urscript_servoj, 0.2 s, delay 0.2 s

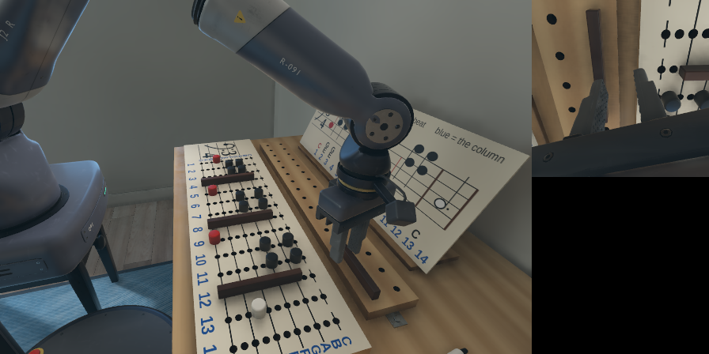R joints 21 58 65 0 57 54, 582 -200 53, -1 0 -100, -97 -26 0, 30. Torso joints 506. Base. Camera 359 -481 383, 25 83 -50, 96 -28 1
servoj([0.3655, 1.0151, 1.1313, -0.0004, 0.9998, 0.9467])
rq_move(186)
set_torso([0.506])
set_base([0.000, 0.000, 0.0000])

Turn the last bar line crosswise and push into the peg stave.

servoj([0.3401, 1.0784, 1.0287, -0.0058, 1.0404, 1.2264])
set_base([0.000, 0.000, -0.0003])
